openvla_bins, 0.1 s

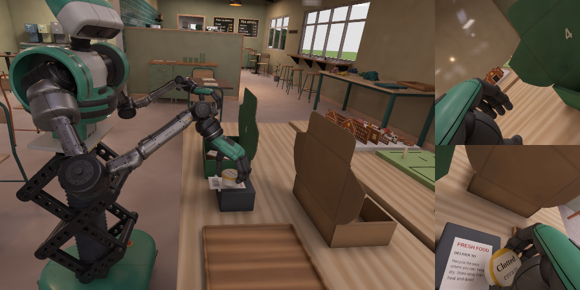R 43 93 783, -5 92 40, 97 14 -20, 49, tips 15 13 125, 21 78 125, 4 77 125, -12 71 122, -28 73 109. L -21 -185 1302, 40 88 25, -88 30 37, 40, tips 15 -19 124, 21 -74 125, 4 -74 125, -13 -75 121, -28 -77 109. Base. Camera 1315, 5 -92 -39

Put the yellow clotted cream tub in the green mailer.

127 119 148 127 124 126 91 128 128 128 128 128 128 128 128 128 128 128 128 128 128 128 128 128 128 128 128 128 105 128 128 128 128 128 128 128 128 128 128 128 128 128 128 128 128 128 128
